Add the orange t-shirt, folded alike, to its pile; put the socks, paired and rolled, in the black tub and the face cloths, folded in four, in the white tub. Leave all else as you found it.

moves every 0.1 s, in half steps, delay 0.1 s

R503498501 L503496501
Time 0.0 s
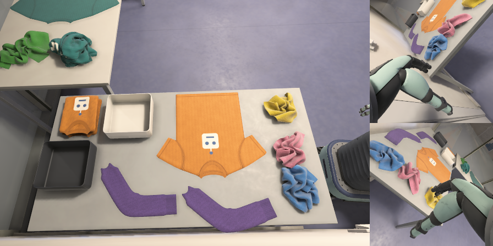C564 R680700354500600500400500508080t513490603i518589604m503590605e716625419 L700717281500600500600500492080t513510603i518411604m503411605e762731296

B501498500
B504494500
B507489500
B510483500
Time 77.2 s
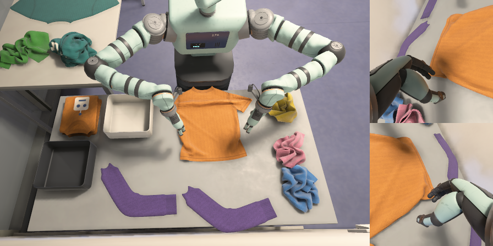C564 R488729357493597521555521419042t513512605i518567605m503567606e411678399 L566729359506597521552479582041t513487604i518433605m503433605e638676408

R505512472492464493500t500499500 L494510473491534508500
R505512472492464493500t500499500 L496510472491536508500i500501500
R505510472492464493500 L497512474491536505500m500501500
R505510472493464492500t500501500i500499500m500499500 L497510474491536505500m500501500
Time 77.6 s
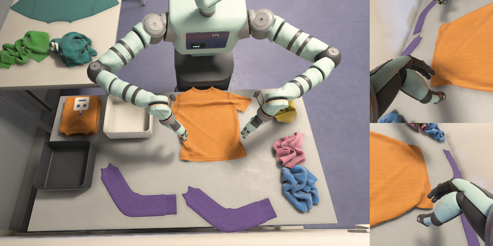C564 R489732350493599513576514437041t513513605i518566605m503566606e412684398 L565732352506599514573486566042t513488604i518434605m503433605e637682406

R503510473492464493500 L496510472492536507500t500495500i500503500m500502500
R503512473492464493500 L496512472491536508500t500498500i500501500
R505512472492464493500m500499500 L496512472490536506500t500494500i500504500m500502500
R505510472492464493500t500501500i500499500 L497510474491536505500t500501500i500501500m500501500
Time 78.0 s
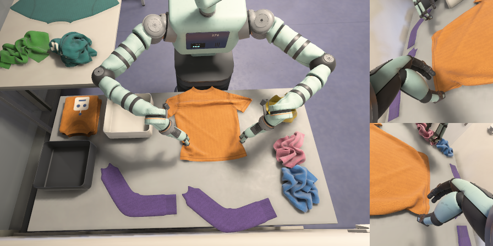C564 R490735343496600507591506459039t513513605i518565605m503566606e415690395 L564735345503600506589494544037t513485605i518435605m503435605e634689403

R505512472492464493500m500499500 L496510472491536505500t500501500
R503510473492466493500 L495510475492534507500i500499500
R503504485494478497500 L497504486495520503500
hold
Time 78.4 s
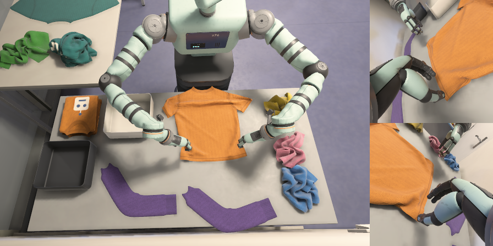C564 R491738336500600501599500484038t513514605i518564605m503565606e420695393 L563738339500600501598500521037t513485605i518436605m503436605e629694400

hold
L500496504498500501500
R499498503
hold
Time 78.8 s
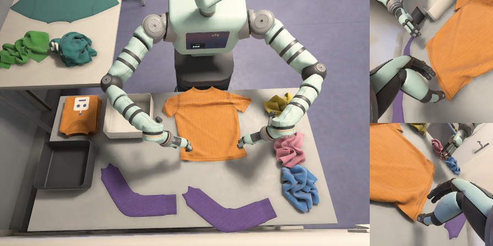C564 R491738336500600500599500485038t513514605i518564605m503565606e420695393 L563738339500600500598500520037t512486605i518436605m503436605e629694400

hold
hold
hold
L499494503
hold
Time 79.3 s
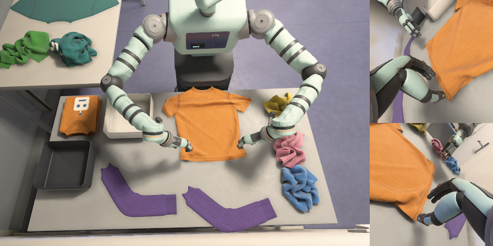C564 R491738336500600500599500485038t513514605i518564605m503565606e420695393 L563738339500600500598500520037t512486605i518436605m503436605e629694400

hold
hold
R500520500 L500520500
R502542496 L499542498
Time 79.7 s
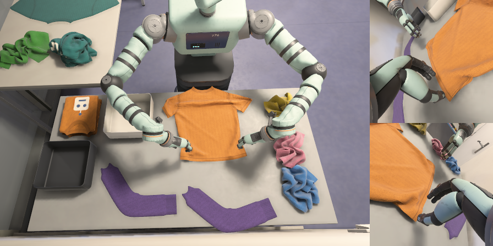C564 R491740336500600500599500485038t513514605i518564605m503565606e421696393 L563739339500600500598500520037t512486605i518436605m503436605e629695400

R504548495 L496548498
R503542498 L498542497
R502536499500500500500 L500538500
R502532499 L498534501
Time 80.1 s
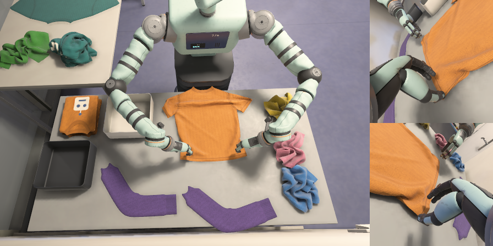C564 R492750335500600500599500485038t513514605i518564605m503565606e423702393 L562750338500600500598500520037t512486605i518436605m503436605e627700400

R500528500 L498526501
R501524502 L499522503
R500518500 L501518502
R501514502 L501514502
